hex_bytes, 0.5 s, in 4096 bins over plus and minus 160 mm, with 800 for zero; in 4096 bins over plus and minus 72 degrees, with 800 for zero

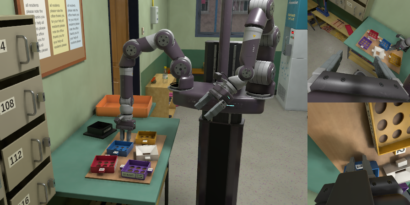R -155 689 1462, -5 98 -17, 96 0 -27, 24. L 199 406 1151, -73 67 -13, -24 -8 97, 94. Base. Camera 1515, 0 30 95, 100 0 0

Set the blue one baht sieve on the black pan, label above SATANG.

7C280367D800800800D9E800800800800800800000800800800
